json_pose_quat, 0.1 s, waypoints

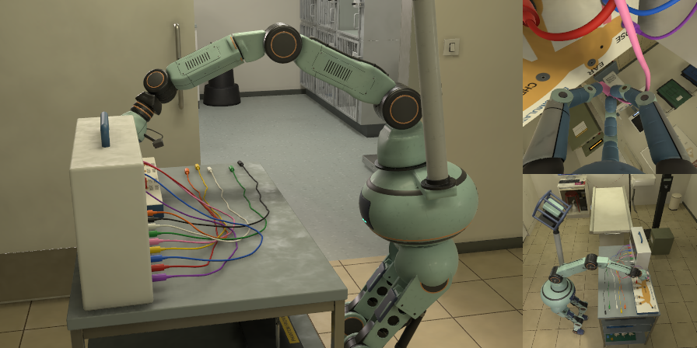R 765 181 123, 54 45 -71, 46 55 70, 12, tips 0 -21 147, 9 4 147, -8 7 146. Base. Camera 329 1868 621, 2 -95 -30, -100 -1 -1
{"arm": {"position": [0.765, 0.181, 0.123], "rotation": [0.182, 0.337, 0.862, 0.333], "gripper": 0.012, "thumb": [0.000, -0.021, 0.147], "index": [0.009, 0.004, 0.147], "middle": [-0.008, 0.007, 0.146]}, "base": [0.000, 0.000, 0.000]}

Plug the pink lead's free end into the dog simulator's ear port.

{"arm": {"position": [0.768, 0.185, 0.114], "rotation": [0.181, 0.354, 0.849, 0.348], "gripper": 0.000, "index": [0.003, 0.003, 0.143], "middle": [-0.003, 0.005, 0.143]}}
